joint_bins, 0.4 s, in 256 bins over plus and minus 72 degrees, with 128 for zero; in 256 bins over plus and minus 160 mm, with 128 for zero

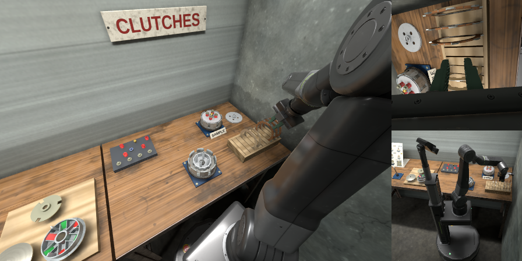R joints -28 18 94 18 49 34, 474 211 1027, 17 36 -92, -23 -89 -39, 23. Torso joints 432. Base. Head 50 45. Camera -117 63 1476, 45 54 -71, 77 -64 0

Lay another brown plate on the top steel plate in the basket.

128 129 129 124 121 128 53 128 128 128 128 128 128
